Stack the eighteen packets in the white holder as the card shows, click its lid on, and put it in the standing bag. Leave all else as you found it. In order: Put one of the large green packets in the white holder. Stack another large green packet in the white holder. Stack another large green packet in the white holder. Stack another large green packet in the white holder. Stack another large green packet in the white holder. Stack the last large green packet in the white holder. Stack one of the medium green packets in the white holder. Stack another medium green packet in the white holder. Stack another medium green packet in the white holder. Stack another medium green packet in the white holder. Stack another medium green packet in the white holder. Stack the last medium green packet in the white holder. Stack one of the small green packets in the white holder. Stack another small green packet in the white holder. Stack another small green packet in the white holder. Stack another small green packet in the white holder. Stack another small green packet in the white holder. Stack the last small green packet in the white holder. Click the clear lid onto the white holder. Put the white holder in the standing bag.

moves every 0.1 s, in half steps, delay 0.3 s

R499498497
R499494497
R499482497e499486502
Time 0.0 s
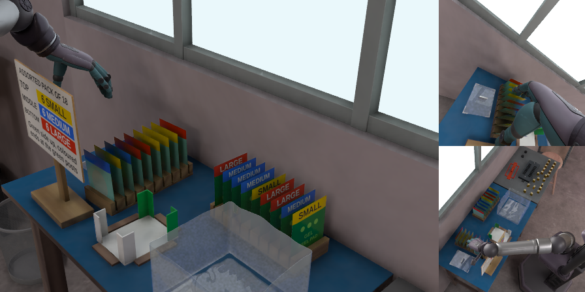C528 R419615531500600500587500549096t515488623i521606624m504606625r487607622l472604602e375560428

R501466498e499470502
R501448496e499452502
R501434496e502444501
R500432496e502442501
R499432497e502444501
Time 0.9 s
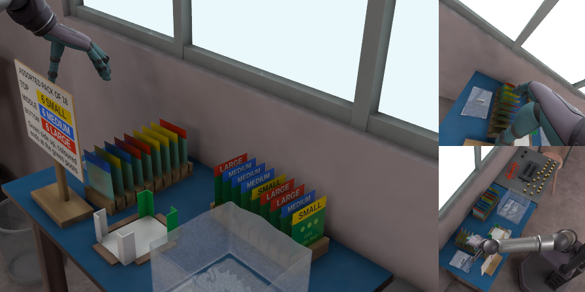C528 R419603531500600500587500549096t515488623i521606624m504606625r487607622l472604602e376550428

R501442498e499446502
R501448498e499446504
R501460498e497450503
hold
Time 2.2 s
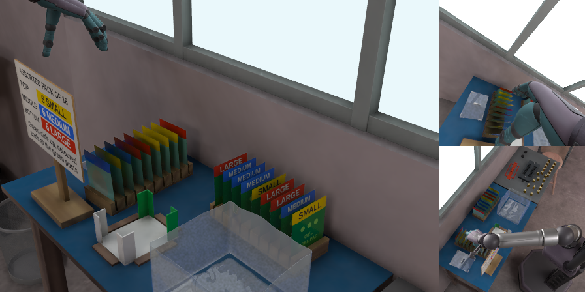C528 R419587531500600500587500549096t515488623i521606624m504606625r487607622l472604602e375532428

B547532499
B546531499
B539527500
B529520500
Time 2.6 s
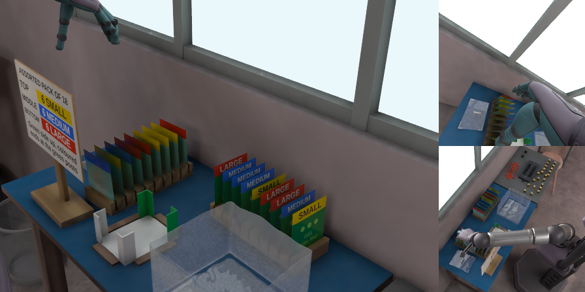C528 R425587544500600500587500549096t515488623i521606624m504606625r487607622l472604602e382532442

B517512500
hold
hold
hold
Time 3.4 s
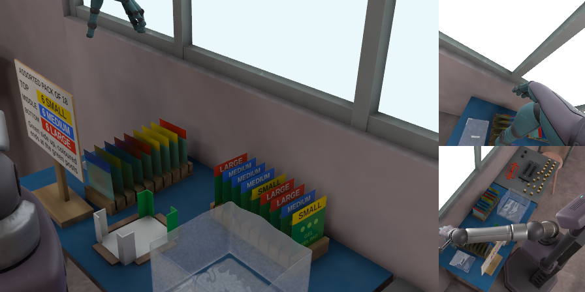C528 R435586564500600500587500549096t515488623i521606624m504606625r487607622l472604602e392532461

hold
Rm500499500
Ri498500500m500488501r500494501l500499500
Ri496500500m500457488r500467498l502482507
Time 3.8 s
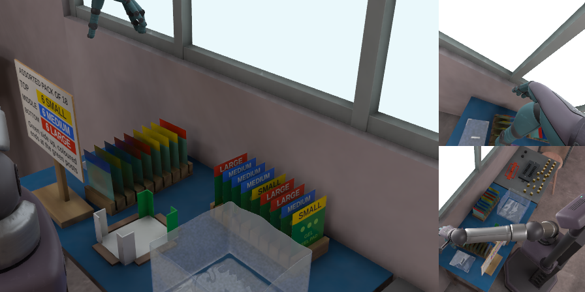C528 R435587565500600500587500548096t515488623i521606624m504606625r487607622l472604602e392532462

Ri495500500m502442464r502439474l505451500
Rm502457455r502445453l507438474
Ri498500500m502481466r504470452l505457454
Rr502493474l503486462
Rm500498493r500499492l501500481
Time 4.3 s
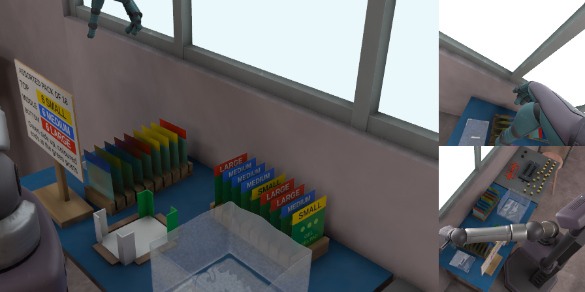C528 R435587565500600500587500548081t515488623i517606624m504562612r486569617l473582609e392532462

Rm500500495r500500495l501501493
R502500494500498500500t500510501i500490501r500501495
R511500487500494500500t500512501i500489501
R526504471500486500500t500514501i500487501
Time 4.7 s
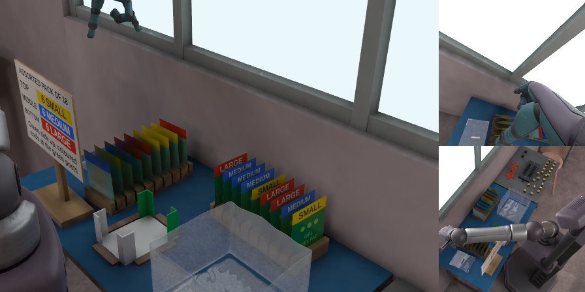C528 R435587565500600500587500548071t515488623i515605624m506543577r490539571l478539563e392532462

R544506453500476500500t500512500i500487500
R563512432500466500500t500513500i500487500
R576514418500458500500t500513500i500488500
R585516408500454500500t500512500i500488500
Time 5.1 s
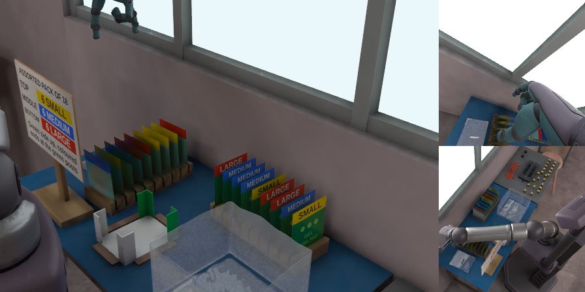C528 R437587563500600500586500551054t515500624i516594625m506544574r490540566l479539560e393531460

R588518405500450500500t500510500i500488500
R589518403500450500500t500509500i500488500
R591518402500450500500t500509500i500489500
R591518402500450500500t500510500i499495500
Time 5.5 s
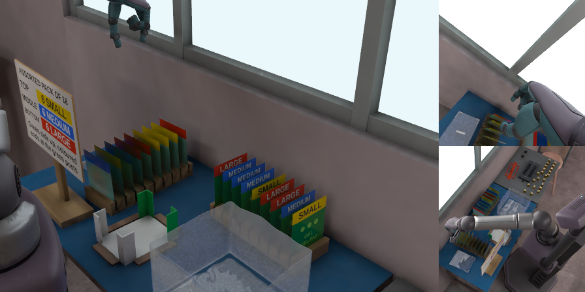C528 R448590552500600499574500567030t515515624i515577625m506544574r490540566l479539560e400522449

R591520402500450500500t500499500
R591522402500448500500t500508498i501490498m500500499r500500499l500500499
R590526404500448500500t500503500i500498500m500500501r499500500l500499500
R593528403500448500500t501509498i501493498m500500499r500500499l500500499
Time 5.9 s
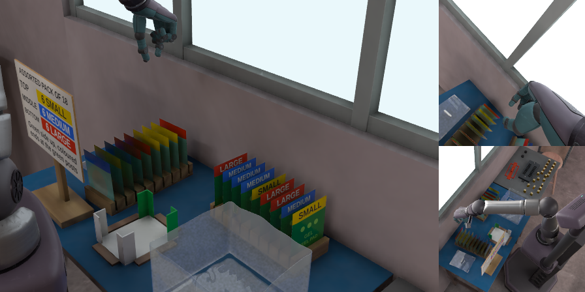C528 R462593537500600499553501585012t515526625i515564626m506544574r490540566l479539560e412516437

R593534403500448500500t500500501i500503501m500500501r500500501l500500501
R593538403500448500500e556510504
R593542403501448498500t499498501i499504501e561514513
R592544405501448498500
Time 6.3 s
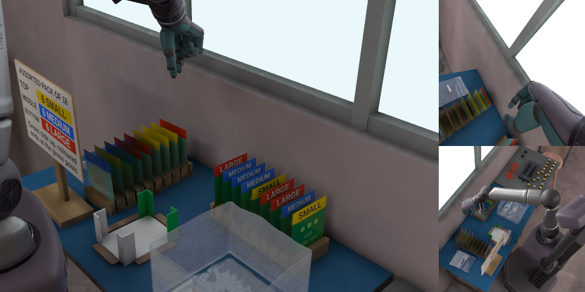C528 R477597522500600498528502596005t515532624i516560625m506544574r490540566l479539559e421515430

R591548402501448498500
R591552402500450500500r500500499
R591556402500450500500
R590558404500450500500
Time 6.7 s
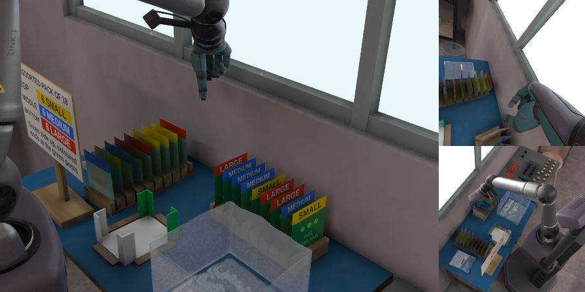C528 R491604508500600498500502600007t515531625i515562625m506544575r490540567l479539560e431516432

R590558404500450500500
R590558404500450500500
R590560404499450502500e607566507
R587560407499450502500e601572505
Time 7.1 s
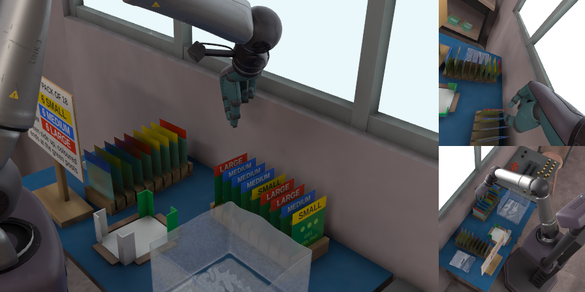C528 R506612493501600498473502596006t515531624i515562625m506544575r490540566l479539560e445522434

R581560413498454499500
R564556428498464499500
R542548452500476500500
R521536474
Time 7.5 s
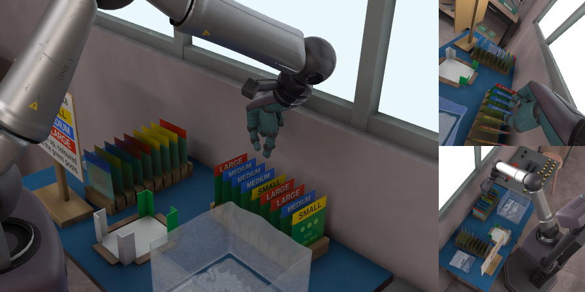C528 R520622478501600498448502585006t515531624i515562625m506544575r490540566l479539560e462531435

R506522490
hold
hold
hold
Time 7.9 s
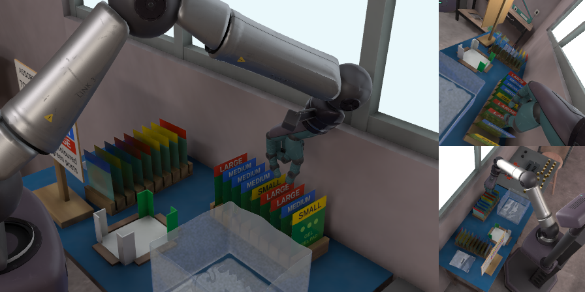C528 R529630469501600498435502576006t515531624i515562625m506544575r490540566l479539560e472540434

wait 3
R497498497
hold
hold
R499498497
hold
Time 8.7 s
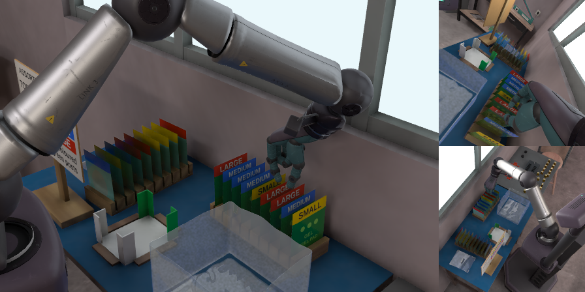C528 R529632469501600498434503575006t515531624i515562625m506544575r490540566l479539560e473540434

hold
R498508499t500504499i500497499l500500499
R498516499498500499500t502516495i503486495m500500498r500500498l500500498
R498526499t501506499i501495499m500500499r500501500l500500499
R498528499499500497500t502515495i503486495m500500498r500501498l500500498
R499530497t502516493i503485493m500500497r500500497l501500497
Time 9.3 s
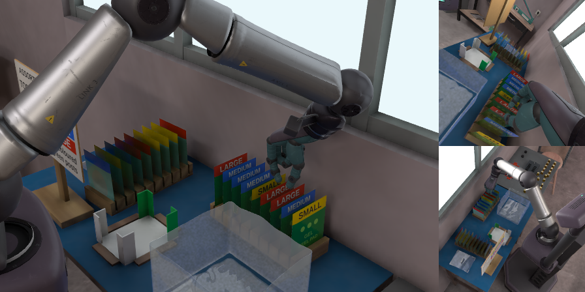C528 R529632468501600498434503575003t515533624i516560625m506544575r490540566l479539560e473540434

R500530496t500498501i499503501m500500501r500500501l501500501
R501528496t499496502m500500499r499500500l501500500
R501524496t499494502i493507502m500500502r500500503l500500502
Rt500502500i498499500m500499500r499500500l499500500
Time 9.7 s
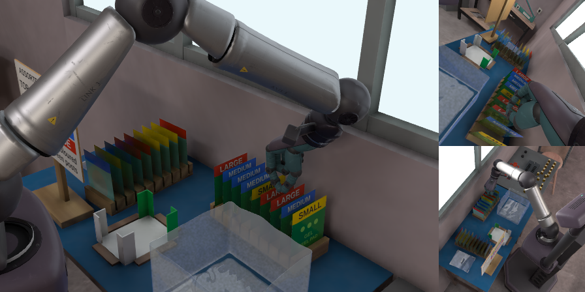C528 R529637469502600497434504575000t517543621i523551623m506544571r490540563l479539557e474542435

R499508497t500504499i500496499m500500499r500500499l500500499
R499502497t500506498i500494498m500500497r500500497l501500498
Rt500506498i501494498m500500497l501501497
Rt501507498i501493498m500500497r500500497
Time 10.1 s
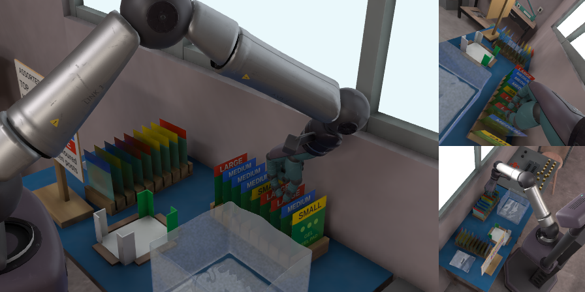C528 R529640468502600497434504575000t516539623i516556624m506543573r490540565l478539558e475543435

Rt501508497i501492497m500500497r500500497l500500498
Rt501509497m500500497l500500498
Rt501507498i501493498m500500497r500501497l500501498
Rt501506498i501495498m500500497l501501498
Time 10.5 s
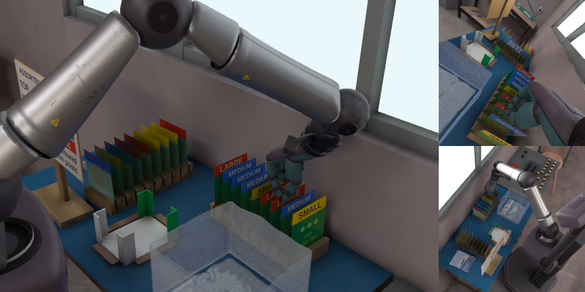C528 R529640468502600497434504575000t516540623i516555624m506544569r490540561l479540555e475543435

Rt501505498m500500497r500501498l500501498
R498498499i501496499r500501498l500501498
R498488499t500504499m500501498
R498472499i500496499r500501499
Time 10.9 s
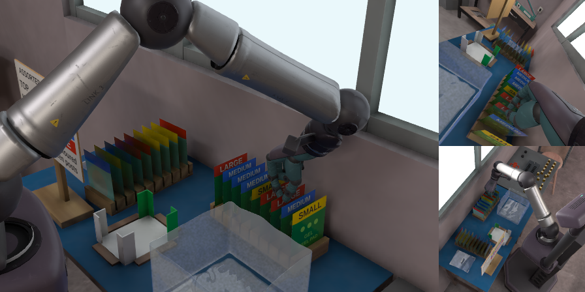C528 R529640468502600497434504575000t516540623i516555624m506544565r490541558l479541553e475543435

R498446499
R497420501e475472499
R496394500e467466496
R495376502m500500501e464462495
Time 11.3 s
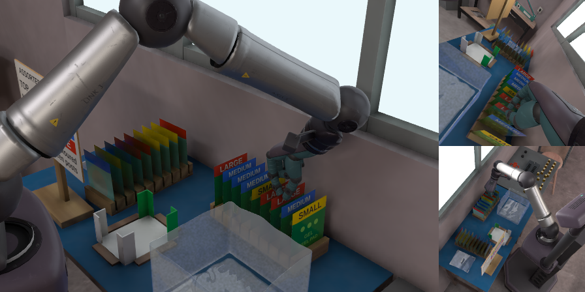C528 R529638468502600497434504575000t516540623i516555624m506545563r490542557l478542551e475543435

R492364505498502499500l500500501e461462491
R484364507497506501500e456460492
R463386514491518501500
R442416518486530503500
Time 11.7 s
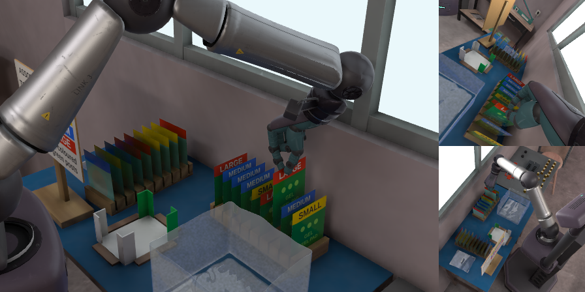C528 R529622469503600497434504575000t515540623i516555624m506545564r490542557l478542551e470538434

R426446525484540502500
R418464529481544504500
R416474528481546504500
R416478528480546503500
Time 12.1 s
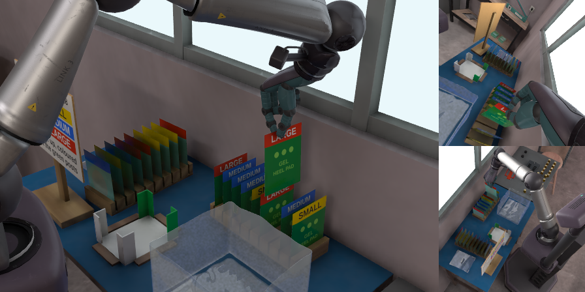C528 R523605471502600492442507581000t515540623i516555624m506545564r490542557l478542552e461530433

R416484528480548503500
R416492528480548501500
R415500525480548501500
R417508526480546501500
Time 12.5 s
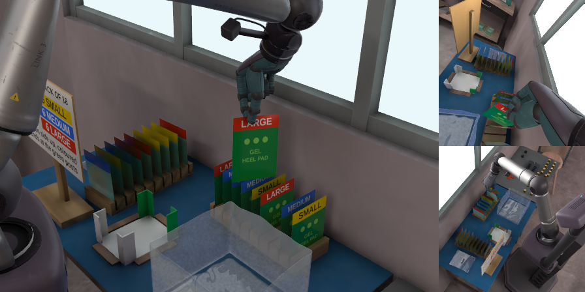C528 R510601475496598482464516592000t515540623i516555624m506545564r490542557l478542552e447522432

R417516526481546504500
R417524526481546504500
R417532526481546504500
R417540526480546503500
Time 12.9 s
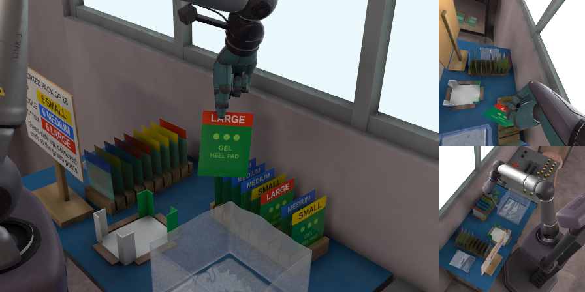C528 R497601479490596473489526596000t515540623i516555624m506545564r490542557l478542552e435517431

R417550526480548501500
R417558526480548501500
R418566524480548501500
R418570524481546504500
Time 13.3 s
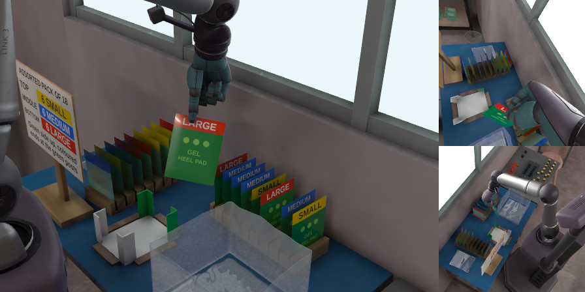C528 R484606484480592466512536592000t515540623i516555624m506545564r490542557l478542552e428515429

R418574524481546504500
R420578525482546502500
R430584520482540502500e485514550
R442588516487534501500
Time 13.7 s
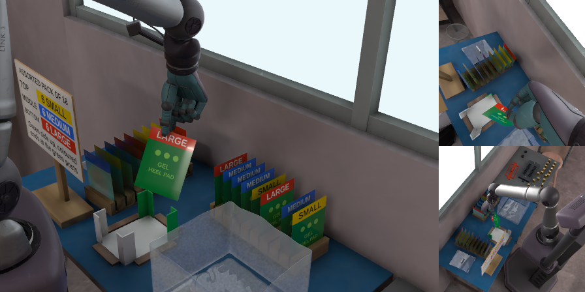C528 R470617488470588463534546582000t515540623i516555624m506545564r490542557l478542552e424515430

R462576509491522501500
R480558503
R492534499
R495518496500502500500
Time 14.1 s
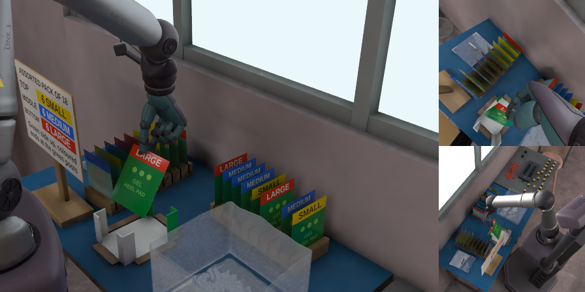C528 R459630492461584462550554568000t515540623i516555624m506545564r490542557l478542552e422517437

R499506497
hold
hold
R499498497
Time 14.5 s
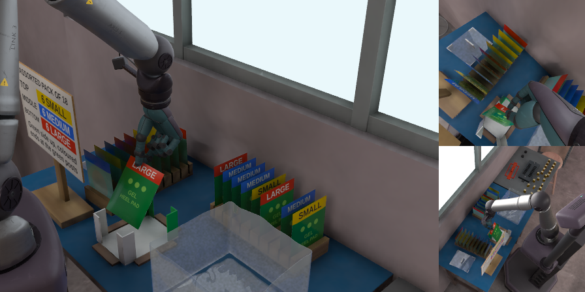C528 R457636492459583463552555566000t515540623i516555624m506545564r490542557l478542552e422519442

hold
R503502493
R509508486501500503500
R518520475
R525534463
R523540457
R511538461
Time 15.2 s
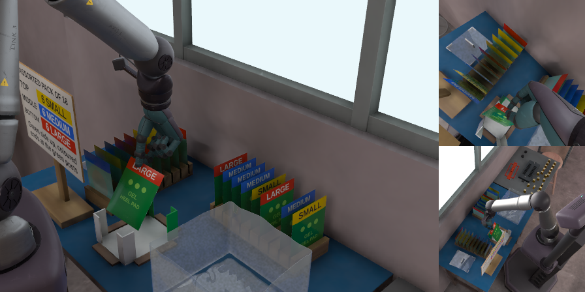C528 R458636492459583463552555566000t515540623i516555624m506545564r490542557l478542552e423519442

R499528470
R490516477
R484508481
R476502484
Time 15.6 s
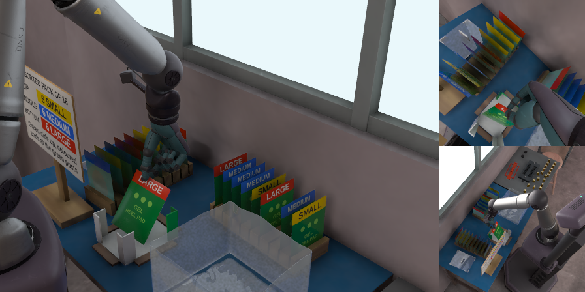C528 R461642486458583463551555566000t515540623i516555624m506545564r490542557l478542552e426520444

R473500486
R475500486499504497500t502505499r500500501
R480502484495510496500
R485506483490518492500
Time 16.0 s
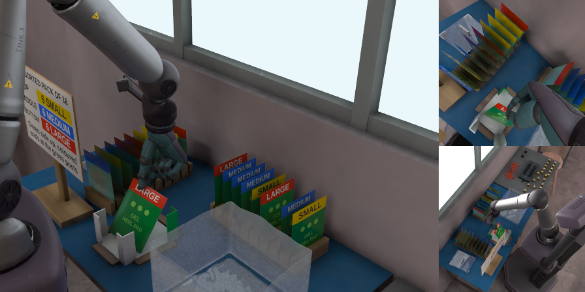C528 R459644483458583463551555566000t515540623i516555624m506545564r490542557l478542552e426520443

R489508485489524489500
R492508486487524489500
R495506492489520489500
hold
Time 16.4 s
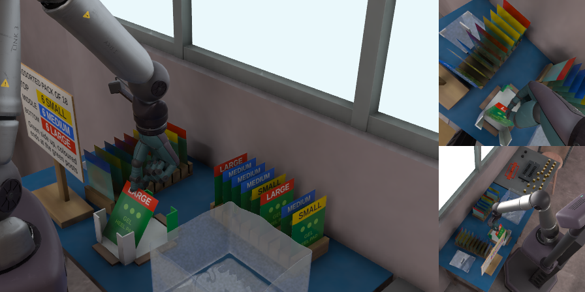C528 R456645481458583463555555562000t516540624i516555625m506545564r490542557l478542552e424519442

hold
hold
hold
hold
